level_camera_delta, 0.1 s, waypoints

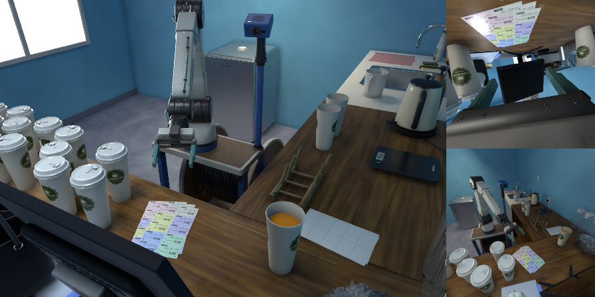R -166 543 854, -5 39 -92, 100 0 -5, 102. Camera 689, -1 50 86, 100 2 0

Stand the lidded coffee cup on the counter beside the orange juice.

R385514576488526502500
